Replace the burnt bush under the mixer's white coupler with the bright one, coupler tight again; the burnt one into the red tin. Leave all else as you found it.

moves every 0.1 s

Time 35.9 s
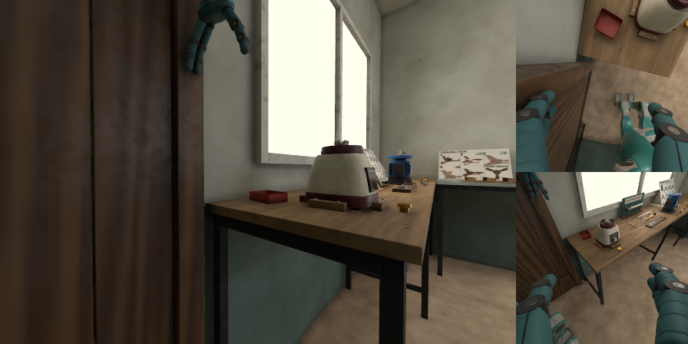C500 R575444260482550585598501521126t500425646i512574647m488574647e634469191 L476438362500600499586499450126t500575645i512426647m488426647e499415302 E531501

hold
hold
B501498502
B502495504
B503493507
B505491509
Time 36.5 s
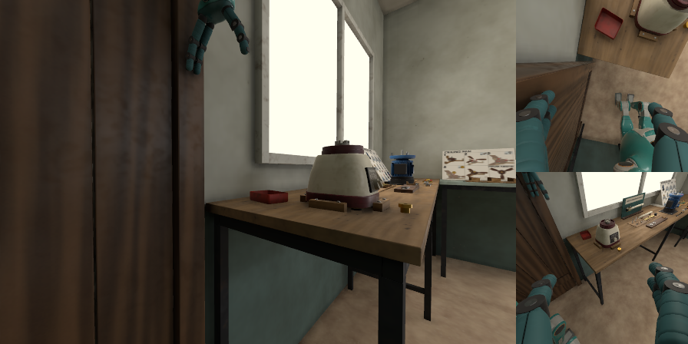C500 R575444260482550585598501521126t500425646i512574647m488574647e633469191 L476438362500600499586499450126t500575645i512426647m488426647e499415302 E531501

B506489511
B507487512
B507485514
B508484516
B509482518
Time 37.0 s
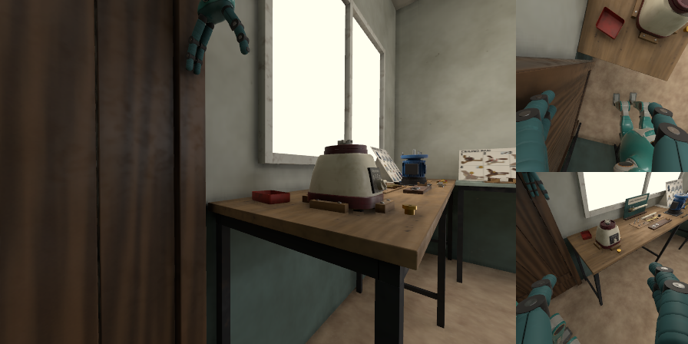C500 R575444260482550585598501521126t500425646i512574647m488574647e632469190 L476438362500600499586499450126t500575645i512426647m488426647e499415302 E531501

B511479520
B512477522
B513476524
B513475525
B514473527
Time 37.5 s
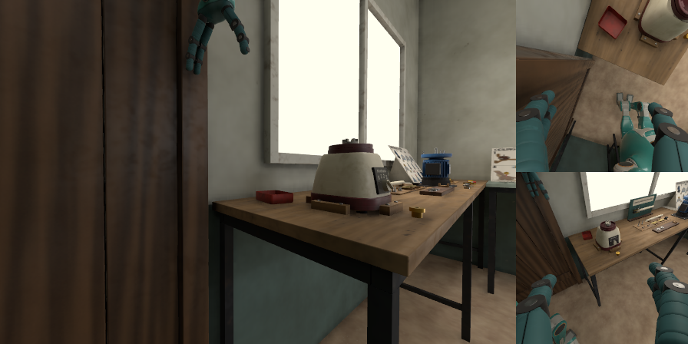C500 R575444260482550585598500521126t500425646i512574647m488574647e632469190 L476438362500600499586499450126t500575645i512426647m488426647e499415302 E531501

B515471529
B516469530
B517468531
B517467532
B518466533
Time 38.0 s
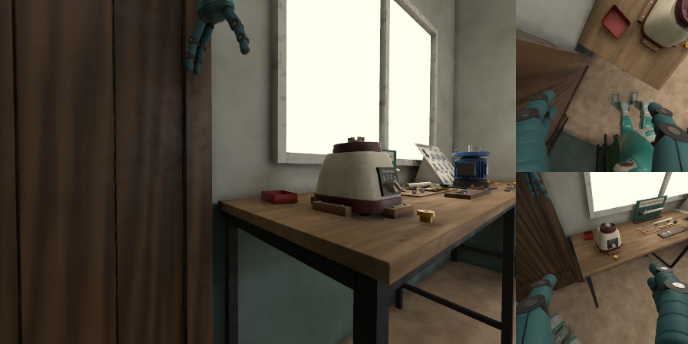C500 R575444260482550585598501521126t500425646i512574647m488574647e631469189 L476438362500600499586499450126t500575645i512426647m488426647e498415302 E531501

B519465534
B519464535
B520464537
B520463537
B520462537
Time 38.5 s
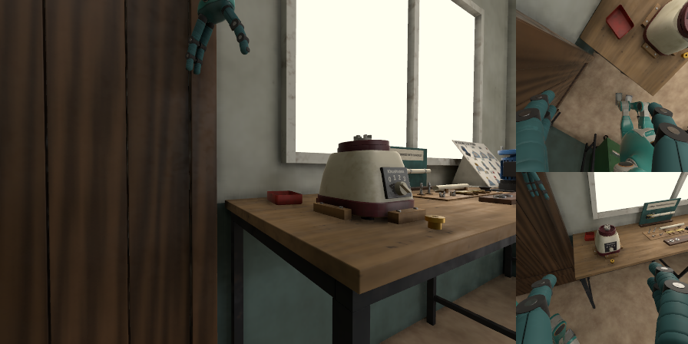C500 R575444260482550585598501521126t500425646i512574647m488574647e631469189 L476438362500600499586499450126t500575645i512426647m488426647e498415302 E531501

B520461538
B521461539
B521461539
B521461539
B521460539
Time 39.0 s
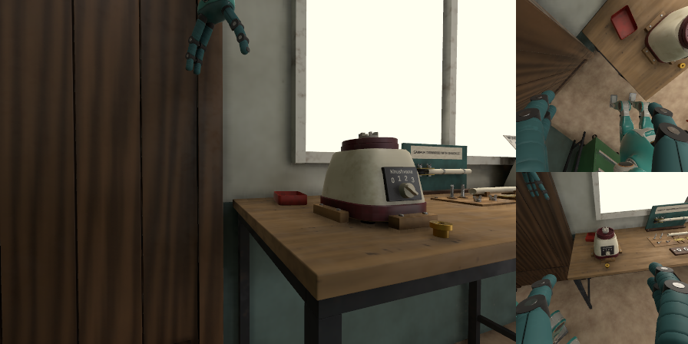C500 R575444260482550585598501521126t500425646i512574647m488574647e631469189 L476438362500600499586499450126t500575645i512426647m488426647e498415302 E531501

B521461538
B521461538
B521461538
B521461539
B520462538
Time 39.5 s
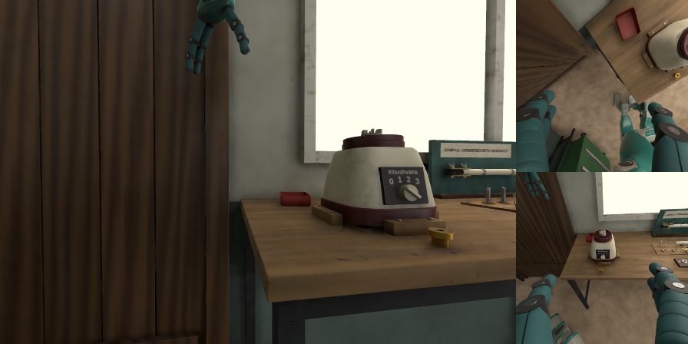C500 R575444260482550585598501521126t500425646i512574647m488574647e631469189 L476438362500600499586499450126t500575645i512426647m488426647e498415302 E531501

B520463537
B520464536
B519464535
B518465534
B518466533
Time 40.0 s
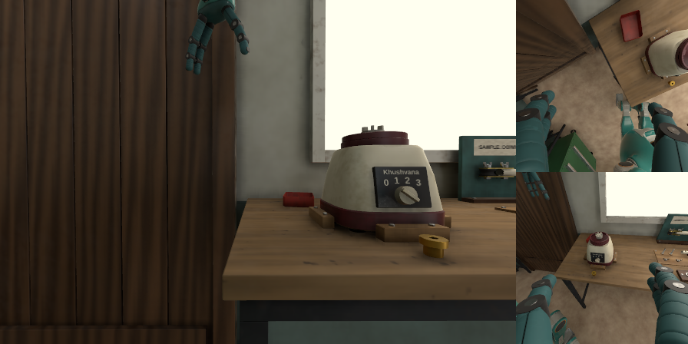C500 R575444260482550585598501521126t500425646i512574647m488574647e631469189 L476438362500600499586499450126t500575645i512426647m488426647e498415302 E531501

B517468532
B516469531
B516470529
B515471528
B514473526
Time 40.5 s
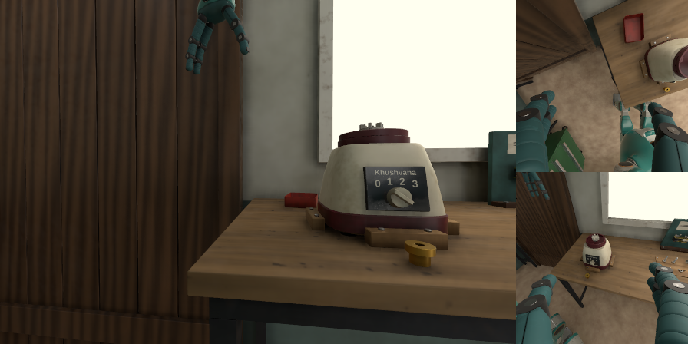C500 R575444260482550585598501521126t500425646i512574647m488574647e632469190 L476438362500600499586499450126t500575645i512426647m488426647e499415302 E531501

B513475525
B512476523
B512478522
B511480520
B509482518
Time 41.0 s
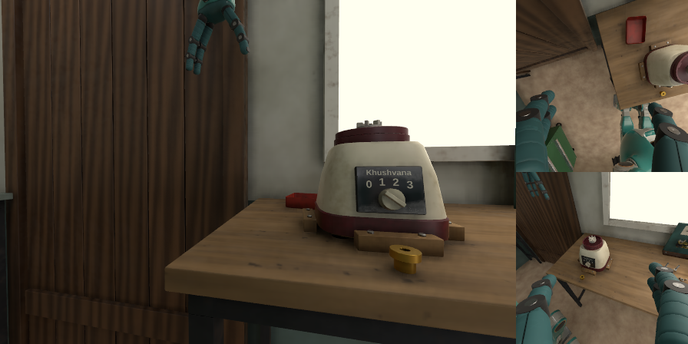C500 R575444260482550585598501521126t500425646i512574647m488574647e632469190 L476438362500600499586499450126t500575645i512426647m488426647e499415302 E531501

B508484516
B507486514
B506487512
B505489510
B504492508
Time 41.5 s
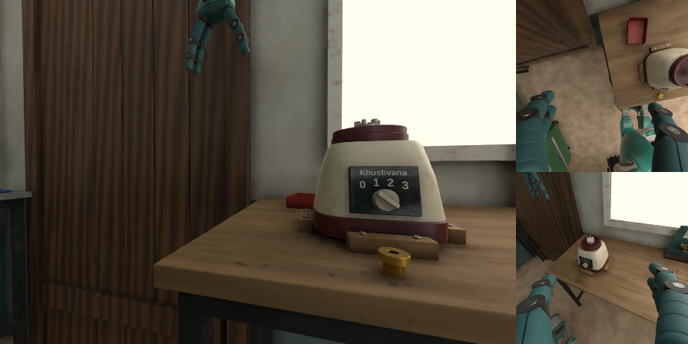C500 R575444260482550585598501521126t500425646i512574647m488574647e633469191 L476438362500600499586499450126t500575645i512426647m488426647e499415302 E531501

B503494506
B502496504
hold
hold
hold
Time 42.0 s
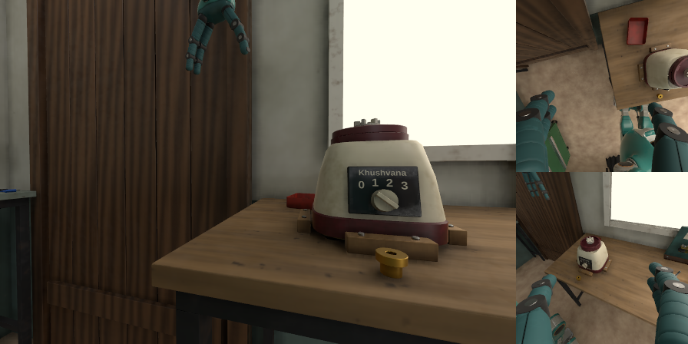C500 R575444260482550585598501521126t500425646i512574647m488574647e634469191 L476438362500600499586499450126t500575645i512426647m488426647e499415302 E531501

R500499500 L500499500
R500495499e498494494 L500494499e498493498
R500488499e497486490 L499487499e497485496
R499481499e497480489 L499481499e496480497
R499476499501500500500e496476489 L500477499e495478498
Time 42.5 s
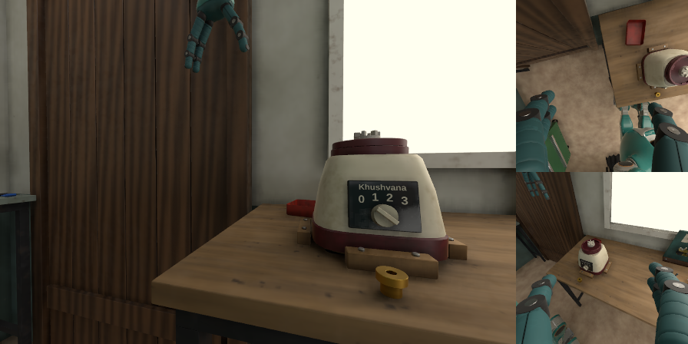C500 R574443260482549585598500521126t500425646i512574647m488574647e632469187 L476437362500600499586499450126t500575645i512426647m488426647e498415300 E531501

R500472500e495471488 L500472500501500500500e492476499
R500475500e496474491 L500474500e493478499
R500481500e497479494 L500480500e496481499
R500481500e498481495 L500482500e496481499
R500481500e498481495 L500482500e496481499
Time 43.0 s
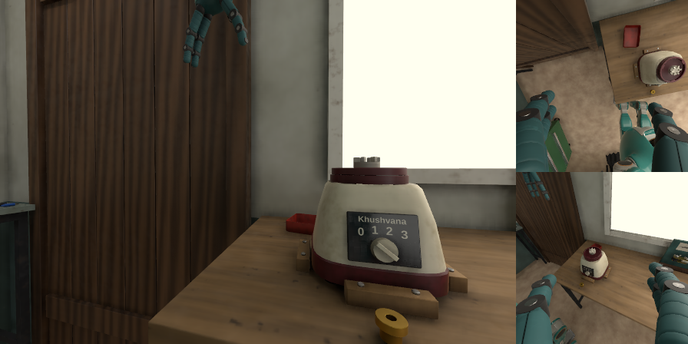C500 R574441259482549585598500521126t500425646i512574647m488574647e630466182 L475435361500600500586500450126t500575645i512426647m488426647e494414299 E531501

R500482499e498482495 L499482499e497481499
R500482499e498481495 L500481499500500499500e497481499
R500480500e497479494 L500480500e496480499
R500480500e497478494 L500480501e496479499
R500479500e497477493 L500479500e496478499
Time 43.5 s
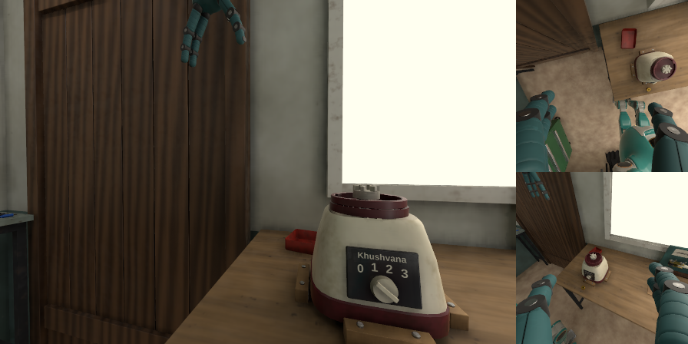C500 R573441257482549585598500521126t500425646i512574647m488574647e628467177 L474435359501600500586499450126t500575645i512426647m488426647e491415297 E531501

R500480501e497477493 L501480500e496479499
R501484501e497481493 L501485501e498482499
R501491501e498488494 L501493502499500501500e500486499
R501499502499500500500 L501500503
L501502502
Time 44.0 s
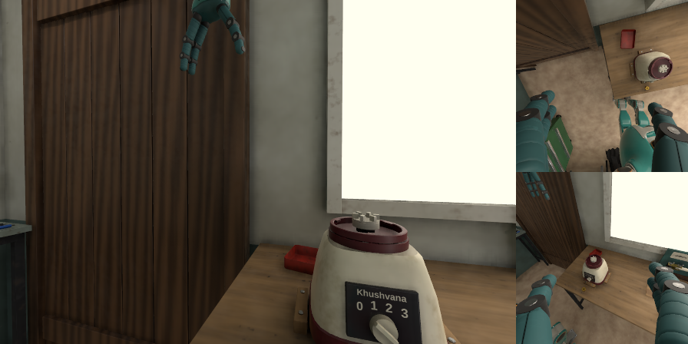C500 R573446257482550585598501521126t500425646i512574647m488574647e626468173 L474440359500600499586499450126t500575645i512426647m488426647e490416295 E531501

hold
hold
hold
E497503
E479520
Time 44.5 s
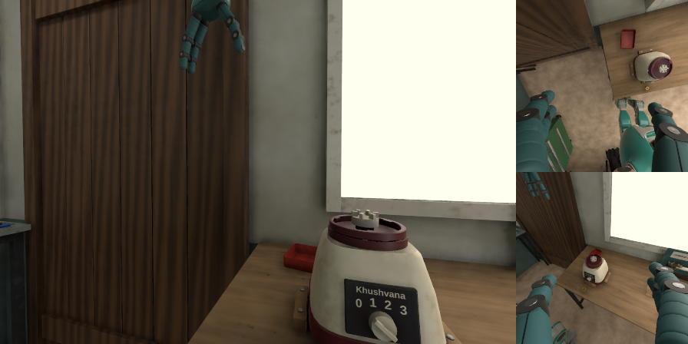C501 R573445258481550585598500522126t500425646i512574647m488574647e627468174 L473440359500600499587499450126t500575645i512426647m488426647e489416295 E531501

E449548
E421575
E409588
E418579
E446552
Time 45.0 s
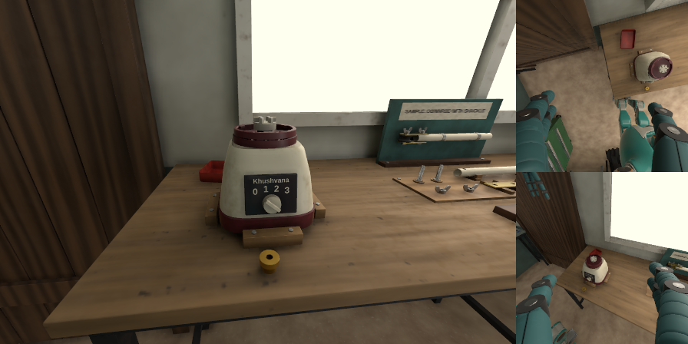C523 R556437283450550571582500557126t500425646i512574647m488574647e638460226 L425432338500600499599499487126t500575645i512426647m488426647e465408286 E508523

hold
hold
hold
hold
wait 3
L499500500
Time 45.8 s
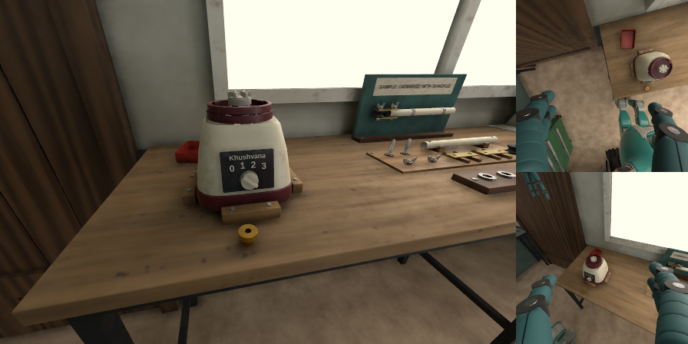C526 R553436286446550568578500562126t500425646i512574647m488574647e638458235 L419430334501600499600499493126t500575645i512426647m488426647e461406284 E504527

L497500499501498500500
L494500499501497499500
L491500498502496499500e497502503
L487500497502494499500e496504505
L485500496503492499500e496504505
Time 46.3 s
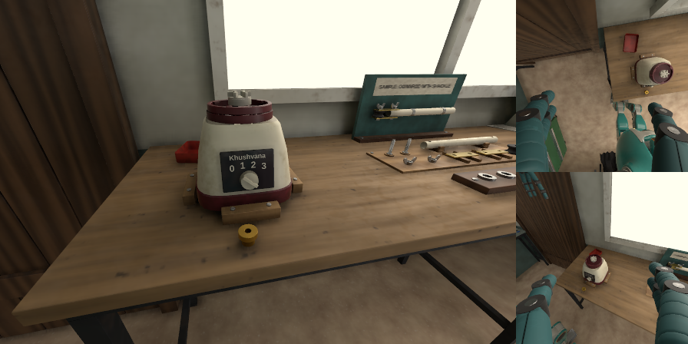C526 R553436286446550568578500562126t500425646i512574647m488574647e638458235 L414430333502600502600498501126t500575645i512426647m488426647e460407285 E504527

L482500496504490499500e495504505
L479500494505489500500e494504506
L477498493505488500500e493505506
L475497492506487500500e492506507
L473495490508486501500e493506507
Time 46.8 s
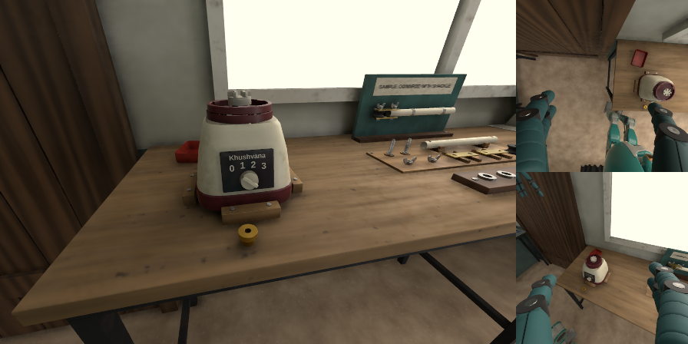C526 R553436286446550568578500562126t500425646i512574647m488574647e638458235 L402429329501599513597496524126t500575645i512426647m488426647e457410288 E504527

L472494489509485502500e492507508
L473491489510484503500e491508509
L475488491511483504500e492510509
L479484493512482506500e495512510
L486480497514482508500e498516512
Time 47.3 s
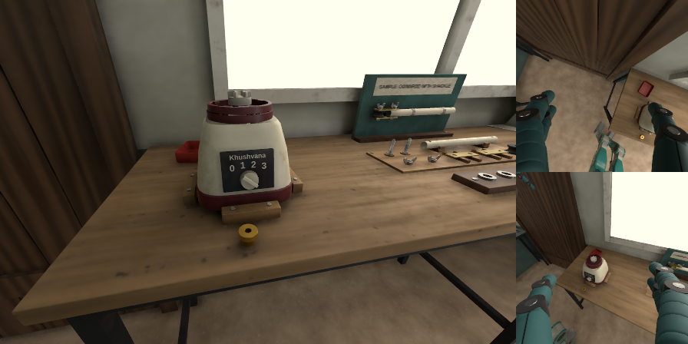C526 R553436286446550568578500562126t500425646i512574647m488574647e638458235 L388423325485594532585495553126t500575645i512426647m488426647e453415293 E504527

L493476502515482509500e502517511
L500474507516483510500e505520511
L505470510518485511500e504523512
L511468512519488513500e503525513
L516468514519490515500e506527512
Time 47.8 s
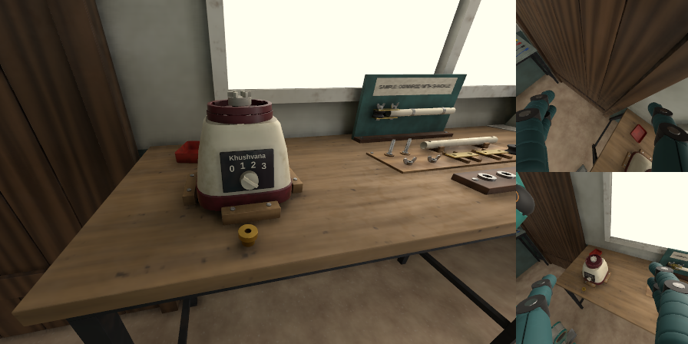C526 R553436286446550568578500562126t500425646i512574647m488574647e638458235 L390406330455573552568491572126t500575645i512426647m488426647e454426299 E504527

L522469517518492517500e506531512
L529471521518495519500e504534513
L537473524518498521500e502537512
L544477525517502521500e499539511
L546480522515504521500e494536509
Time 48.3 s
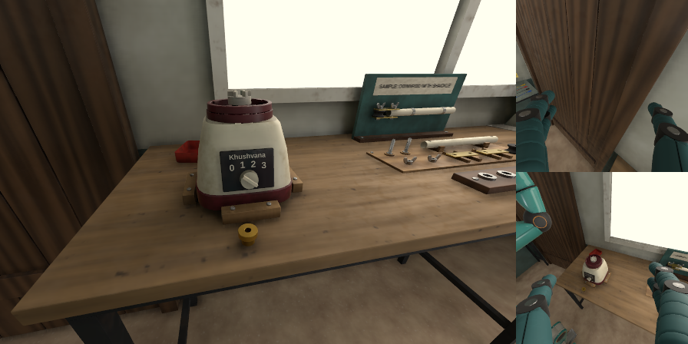C526 R553436286446550568578500562126t500425646i512574647m488574647e638458235 L408391343432532567568492573126t500575645i512426647m488426647e456444306 E504527

L541484516513505521500e485532508
L532486508511505522500e470527508
L524492503507504524500e460523506
L521498503502503526500e454520503
L523506506499503527500e452517500
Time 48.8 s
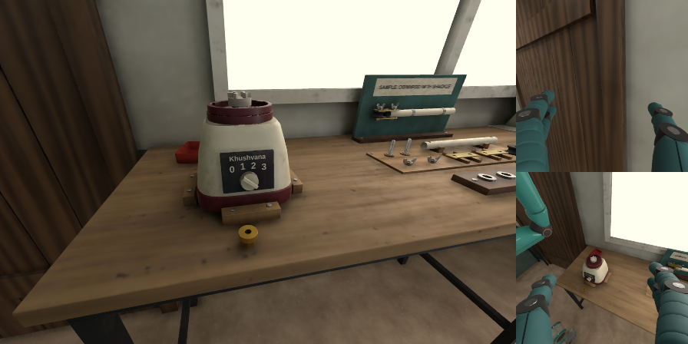C526 R553436286446550568578500562126t500425646i512574647m488574647e638458235 L425386347433491574572516568126t500575645i512426647m488426647e439459309 E504527

L526519511495503527500e452517497
L528530516492505527500e452514493
L530541520488508526500e452511489
L532551523485512524500e457510488
L532554521484515519500e465508488
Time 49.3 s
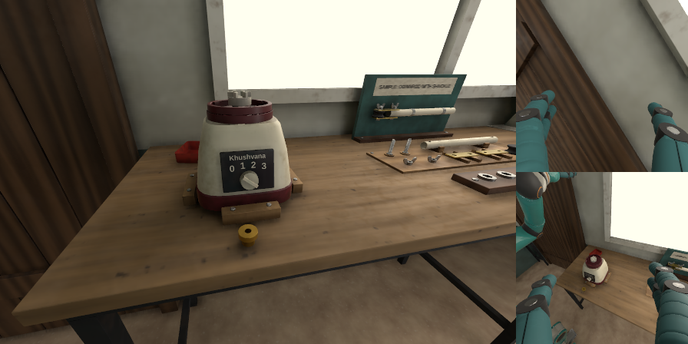C526 R553436286446550568578500562126t500425646i512574647m488574647e638458235 L443407358454479586563561549126t500575645i512426647m488426647e415466305 E504527

L531555517483517514500e471506489
L529553511484517511500e475502489
L526555507483516509500e479503490
L522554502483514507500e480501490
L518554498483512506500e483501491
